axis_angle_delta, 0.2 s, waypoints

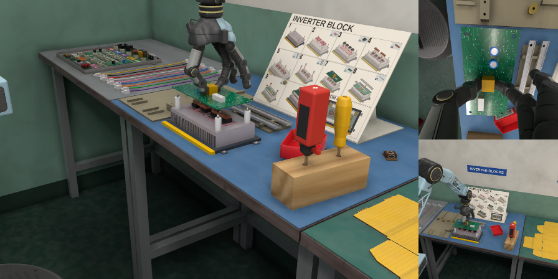R 636 -257 121, 0 1 -100, 99 -10 0, 19, tips 0 -23 175, 30 95 176, 0 20 177, -30 95 176. Base. Camera -87 -1140 457, 58 71 -40, 78 -63 0

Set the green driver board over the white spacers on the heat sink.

position: -0.7 -0.7 -0.6; rotation: -0.69 0.72 0.00 0.5; gripper: 0.4; thumb: 0.0 2.2 -0.9; index: 0.0 0.0 0.0; middle: 0.0 -3.3 -1.7; ring: 0.0 0.0 0.0
base: 0.0 0.0 0.0
